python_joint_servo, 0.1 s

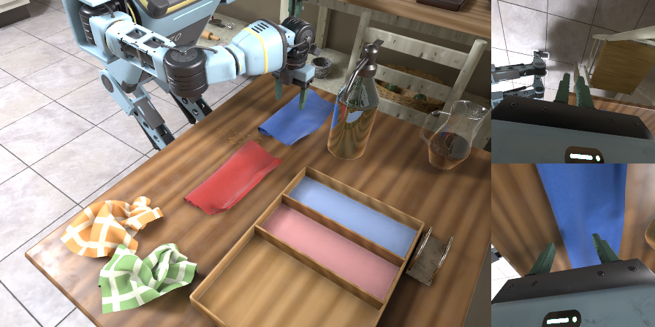R joints 121 8 -85 80 85 -95 -18, 541 12 809, 0 -1 -100, 100 0 0, 71. L joints 140 81 -85 138 -73 102 -31, 342 336 899, 0 1 -100, 100 0 0, 14. Torso joints 279. Base. Camera 990 -780 1446, -43 56 -71, 79 61 0
right.servo_j([2.120, 0.137, -1.476, 1.401, 1.490, -1.657, -0.309])
right.gripper.move(0.071)
left.servo_j([2.437, 1.416, -1.476, 2.410, -1.282, 1.777, -0.545])
left.gripper.move(0.014)
torso.move(0.279)
base.move(0.000, 0.000, 0.000)

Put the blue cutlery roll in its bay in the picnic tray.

right.servo_j([2.110, 0.137, -1.480, 1.401, 1.482, -1.650, -0.310])
